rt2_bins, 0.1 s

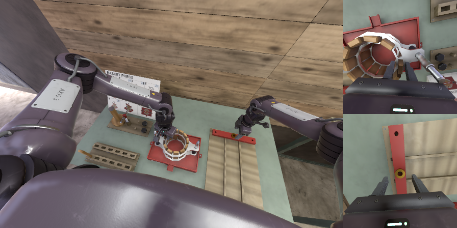R 576 -294 85, 0 0 -100, -100 0 0, 66. L 415 128 133, 1 1 -100, 26 96 1, 29. Base. Camera 128 18 790, 56 15 -82, 26 -97 0

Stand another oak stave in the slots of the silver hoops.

0 128 128 128 128 128 128 103 128 128 128 128 128 128 179 128 128 128
